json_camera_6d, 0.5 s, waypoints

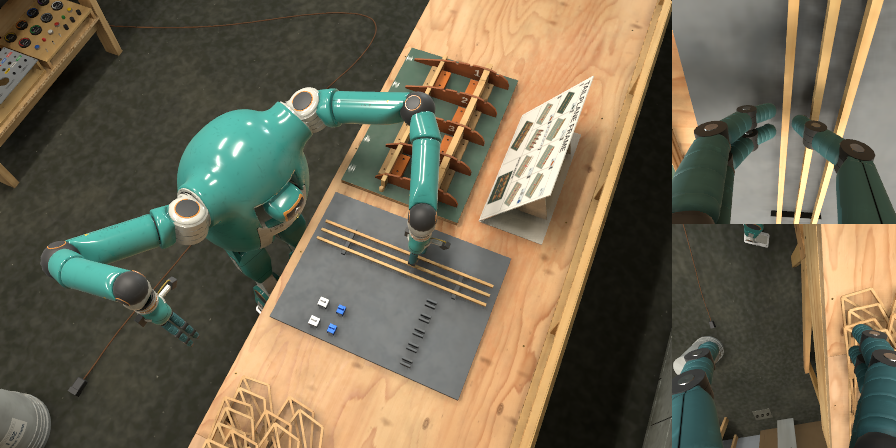R -409 243 1527, 11 46 88, 84 43 -33, 126, tips 0 -75 146, 12 74 147, -12 74 147. L 233 85 1785, 7 43 90, -42 83 -37, 15, tips 0 16 146, 12 -16 147, -12 -15 147. Base. Camera 1681, -6 -45 -89
{"right": {"position": [-0.409, 0.243, 1.527], "rotation": [0.534, -0.774, 0.340, 0.839, 0.434, -0.328], "gripper": 0.126, "thumb": [0.000, -0.075, 0.146], "index": [0.012, 0.074, 0.147], "middle": [-0.012, 0.074, 0.147]}, "left": {"position": [0.233, 0.085, 1.785], "rotation": [0.905, 0.354, -0.237, -0.421, 0.829, -0.368], "gripper": 0.015, "thumb": [0.000, 0.016, 0.146], "index": [0.012, -0.016, 0.147], "middle": [-0.012, -0.015, 0.147]}, "base": [0.000, 0.000, 0.000]}

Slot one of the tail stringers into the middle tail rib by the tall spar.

{"right": {"position": [-0.409, 0.243, 1.527], "rotation": [0.534, -0.774, 0.339, 0.839, 0.434, -0.328], "gripper": 0.126, "thumb": [0.000, -0.075, 0.146], "index": [0.012, 0.074, 0.147], "middle": [-0.012, 0.074, 0.147]}, "left": {"position": [0.235, 0.088, 1.795], "rotation": [0.905, 0.348, -0.246, -0.420, 0.829, -0.369], "gripper": 0.012, "thumb": [0.000, 0.013, 0.146], "index": [0.012, -0.013, 0.147], "middle": [-0.012, -0.013, 0.147]}, "base": [0.000, 0.000, 0.000]}
